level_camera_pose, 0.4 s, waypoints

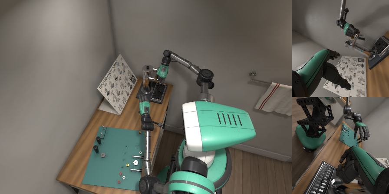R 148 1095 1078, -5 100 2, -32 1 -95, 1, tips 17 34 106, 19 56 109, 6 44 67, -10 42 61, -21 40 55. L -11 1090 855, -40 58 71, -25 68 -69, 96, tips 15 12 123, 21 -106 124, 4 -106 125, -13 -107 122, -28 -104 102. Base. Camera 2084, 1 76 65, 100 -2 0
R537774520495600502468501405001t500500500i500500500m500500500r500500500l500500500 L497773464460558571475568431096t500500500i500500500m500500500r500500500l500500500 B500500500

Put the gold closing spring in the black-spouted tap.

R536774520495600502469500405000t500502499i501496498 L497773464460559570475567430096
